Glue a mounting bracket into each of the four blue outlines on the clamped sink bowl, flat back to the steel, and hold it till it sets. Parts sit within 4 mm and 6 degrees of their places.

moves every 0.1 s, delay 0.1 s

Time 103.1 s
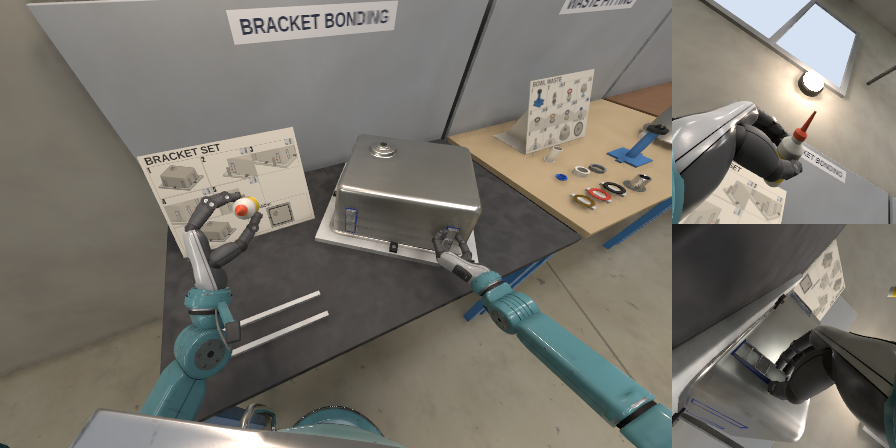C547 R580628354525503597403500525021t515528624i521564625m504565625e609596238 L463570324557482580568565466030t515477625i521433625m505432625e428609213 E506548

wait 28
Rt503514497i499492498m501495498
hold
hold
hold
hold
hold
hold
hold
hold
R501500502
hold
hold
R501500503
hold
hold
R501500502
hold
hold
R501500503
hold
hold
hold
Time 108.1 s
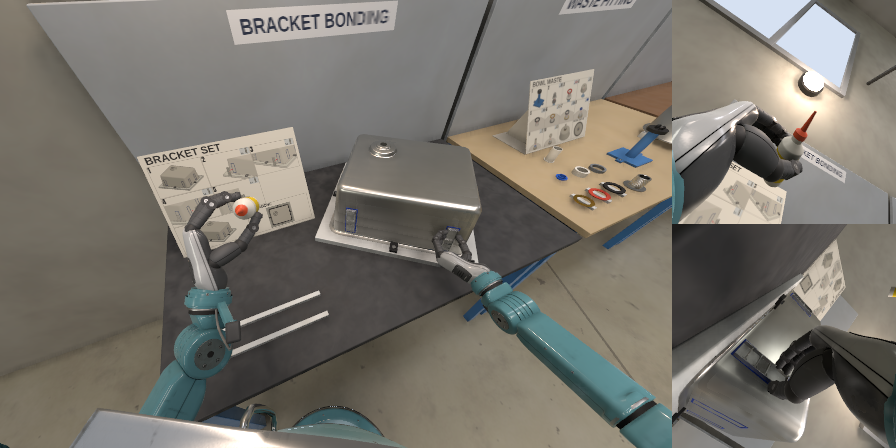C547 R580628354525503597403500526021t516528624i521564625m505565625e609596238 L463570324557482580568565466030t515477625i521433625m505432625e428609213 E506548

hold
hold
hold
hold
hold
hold
hold
hold
Rt504513496
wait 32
Li501504499m499503499
hold
hold
hold
hold
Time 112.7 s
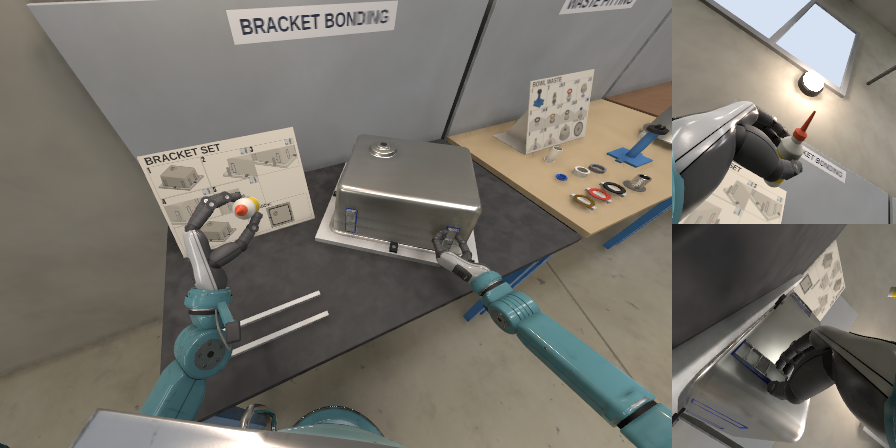C547 R580628354525503597403500525021t516528624i521564625m505565625e609596238 L463570324557482580568565466030t515477625i522433625m504432625e428609213 E506548

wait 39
R500500500
R499500497
hold
hold
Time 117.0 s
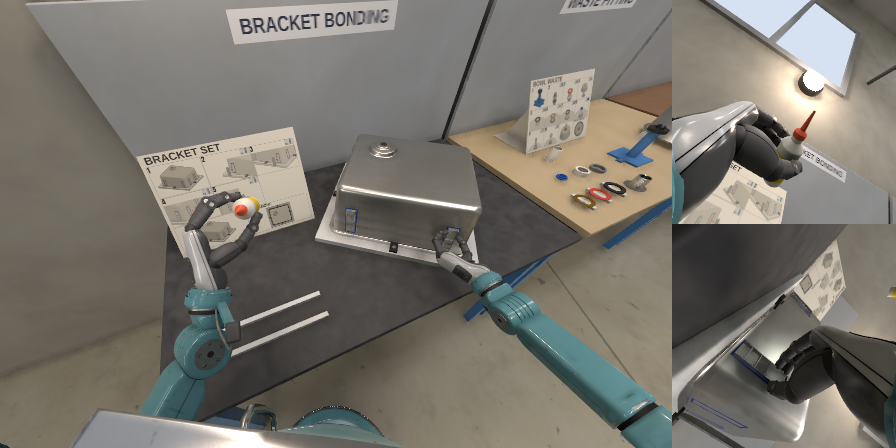C547 R580627353526503597403500526021t516528624i521564625m505565625e609596237 L463570324557482580568565466030t515477625i522433625m504432625e428609213 E506548

Lt502491498i499505499
hold
Rt502513497m499494498
hold
Rt499506499i500495499m500499500
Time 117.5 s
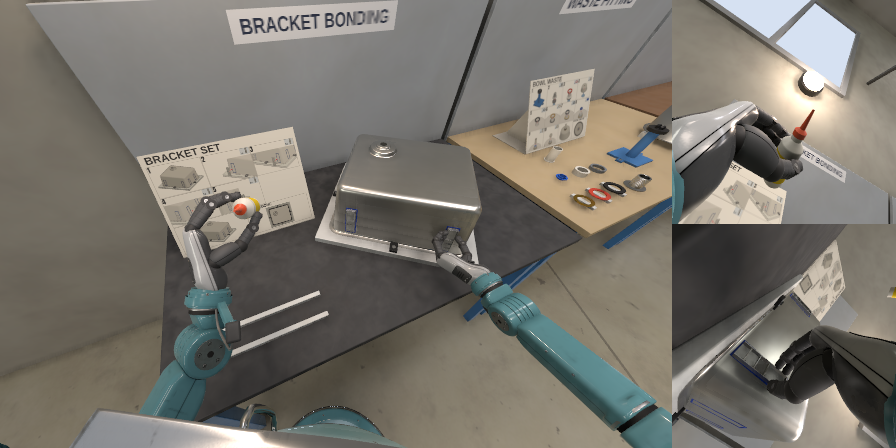C547 R579628353526503597403500526012t518534623i521560624m504562624e609597236 L463570324557482580568565466030t516477624i521433625m504432625e428609213 E506548

hold
Rt499505499
Rt499506498i500497499m500499500 Lt499491498m501503499
Rt499507498
Rt499503499i500500499m500501500
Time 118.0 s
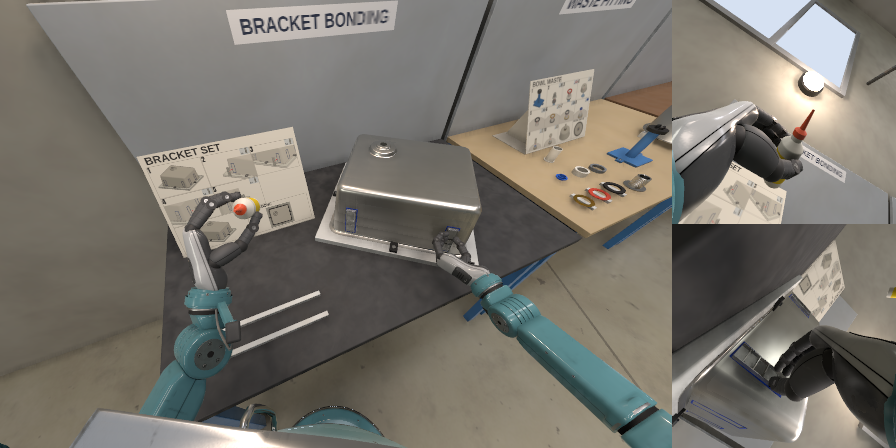C547 R579628353526503597403499526011t517534623i521558624m504562624e609597236 L463570324557482580568565466030t516477624i521433625m504432625e428609213 E506548

Rt498495500i500507500m500506500
Rt498488501i500513501m500510501
Rt498486502i500514502m500510501
Rt499485502
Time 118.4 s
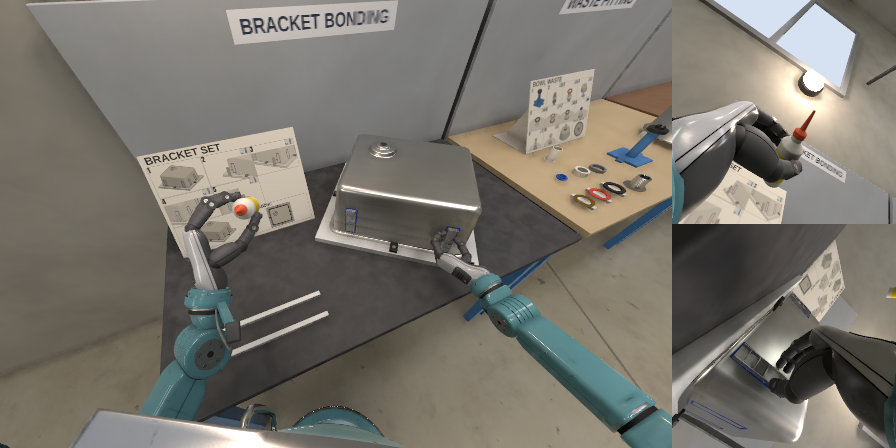C547 R579628353526503597403499526030t515525624i521570625m504571625e609597236 L463570324557482580568565466030t515477624i521433625m505432625e428609213 E506548

Rt500493500m500502500
Rt500499500
hold
hold
R498500494t500497500i500504500m500504500
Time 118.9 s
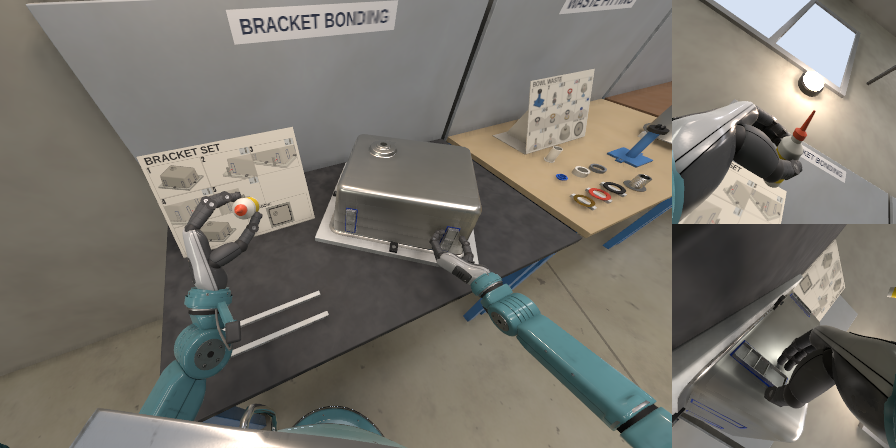C547 R579628353526503597403499526039t515520625i521574626m504573625e609596237 L463570324557482580568565466030t515477624i521433625m505432625e428609213 E506548

R497500487
R494499478
R493499473500501502500
R493498475494504509500
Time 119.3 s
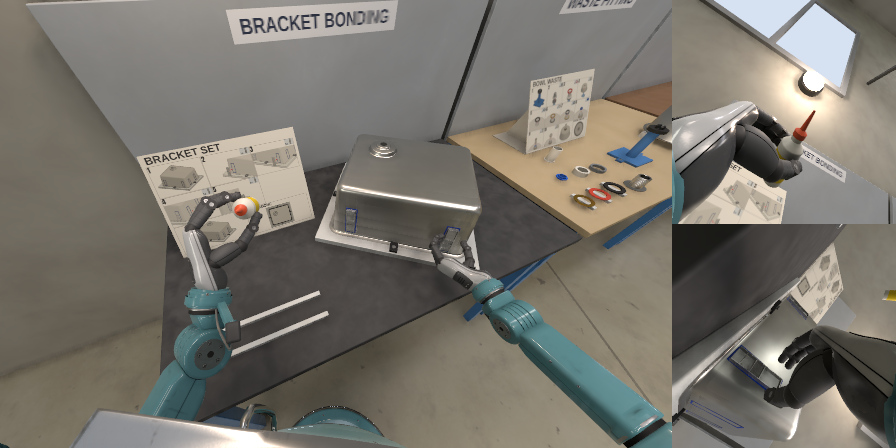C547 R578627346526504597403499526045t515517624i521577626m504577625e608598228 L463570324557482580568565466030t515477624i521433625m505432625e428609213 E506548

R494496481489507517500
R494495485486508522500
R494494487485508522500
R495493488485509522500
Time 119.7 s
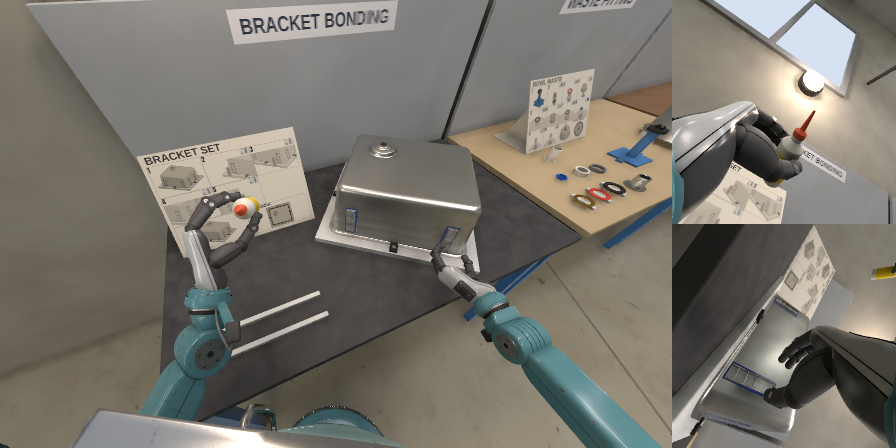C547 R575627338531527591409480537046t515517624i521577626m504577625e600603217 L463570324557482580568565466030t515477624i521433625m505432625e428609213 E506548

R495492489484510521500
R495492491484510521500
R495492492484510521500
R495492493484511520500e461512506
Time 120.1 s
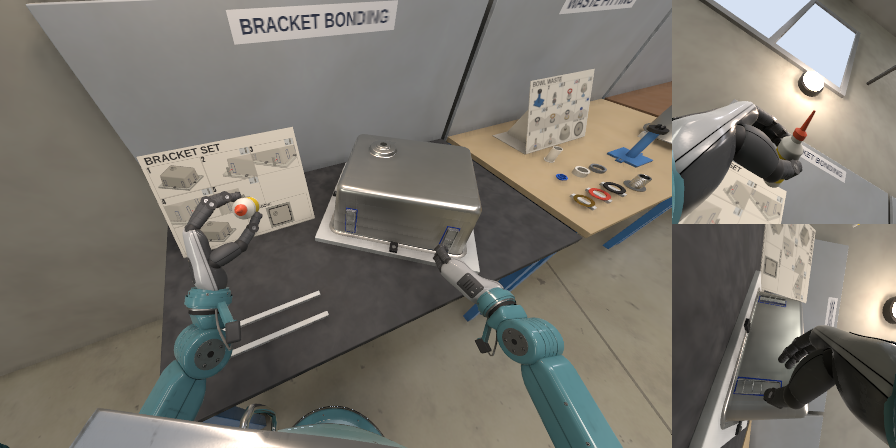C547 R573624333530557577425464556046t515517624i521578626m504577625e581611213 L463570324557482580568565466030t515477624i521433625m505432625e428609213 E506548

R495492493484512520500e476507509
R495492493485513520500e490503509
R495493492486514520500e498502509
R495494491488515520500e500501506
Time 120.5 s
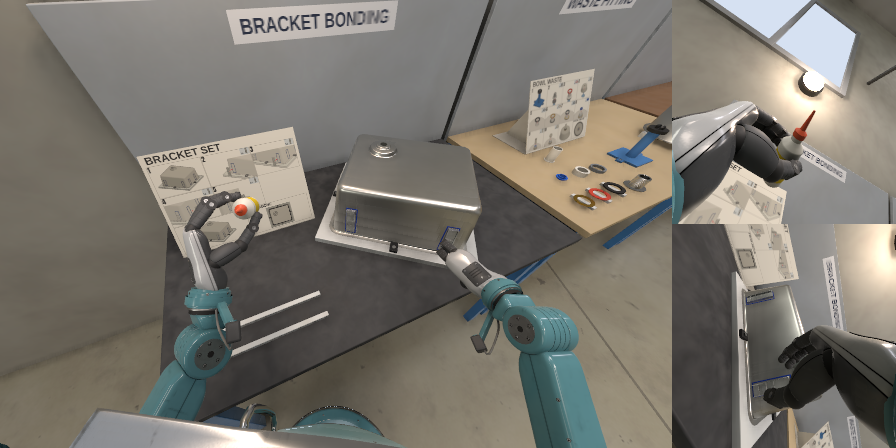C547 R570622329521580556449460576046t515517624i521578626m504577625e575613217 L463570324557482580568565466030t515477624i521433625m505432625e428609213 E506548

R495495490490516520500e500500502
R494497488492518520500e497500496
R494500486495519519500e494500490
R495501486498517515500e492499485
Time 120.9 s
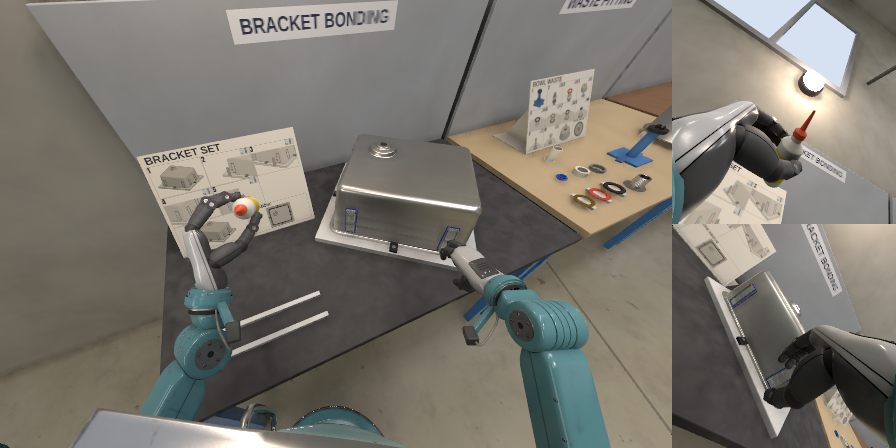C547 R568621323507591541482461590046t515517624i521578626m504577625e574613215 L463570324557482580568565466030t515477624i521433625m505432625e428609213 E506548

R497501489500513511500e491499485
R498501494501507506500e494499491
hold
hold
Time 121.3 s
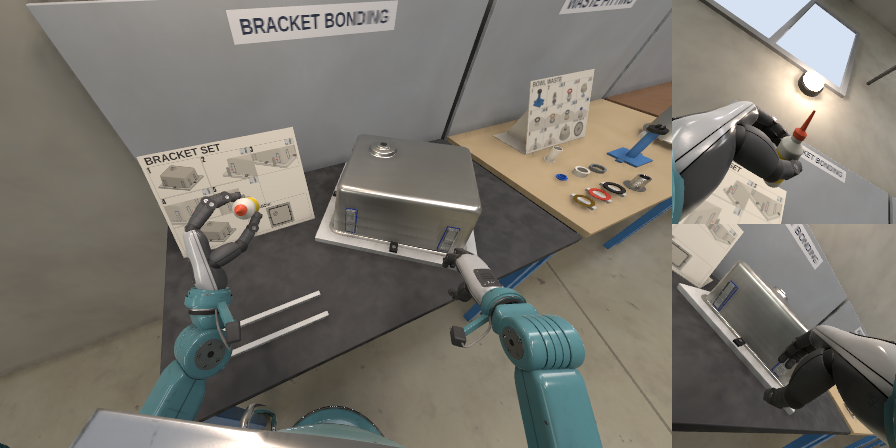C547 R566621320501592540502460592046t515517624i521578626m504577625e571612211 L463570324557482580568565466030t515477624i521433625m505432625e428609213 E506548

hold
B499500505
B496499519
B493498536
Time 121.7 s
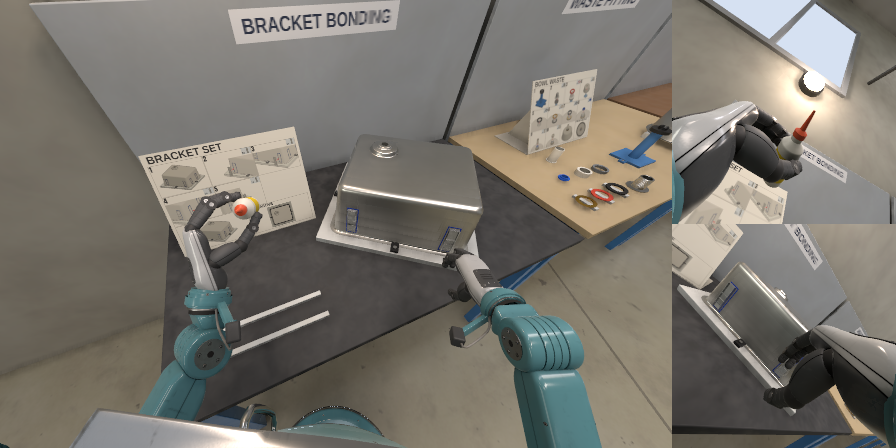C547 R566621319501592540502460592046t515517624i521578626m504577625e571612211 L463570324557482580568565466030t515477624i521433625m505432625e428609213 E506548

B490497550
B488496557
B489496555
B491497545
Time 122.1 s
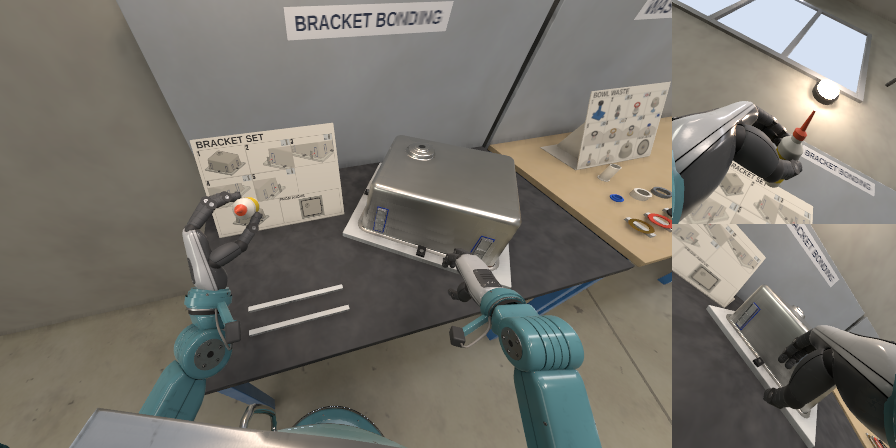C547 R566621320501592540502460592046t515517624i521578626m504577625e571613211 L463570324557482580568565466030t515477624i521433625m505432625e428609213 E506548

B495499528
B498500511
B500500507
B501499515
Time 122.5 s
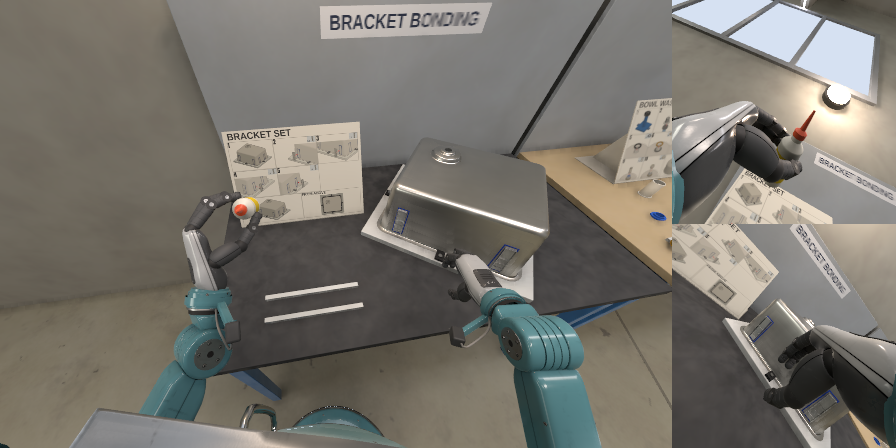C547 R566621320501592540502460592046t515517624i521578626m504577625e571612211 L463570324557482580568565466030t515477624i521433625m505432625e428609213 E506548

B501499528
B501499539
B502499548
B502499555
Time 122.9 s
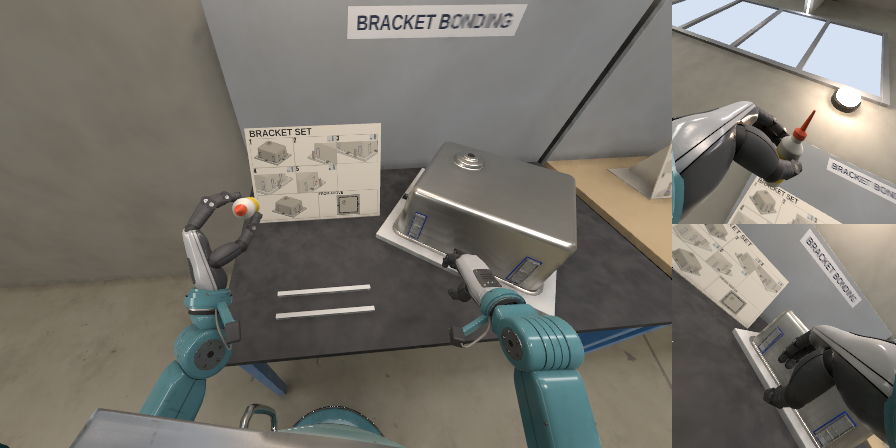C547 R566621320501592540502460592046t515517624i521578626m504577625e571613211 L463570324557482580568565466030t515477624i521433625m505432625e428609213 E506548

B502499562
B502498569
B502498573
B502498576
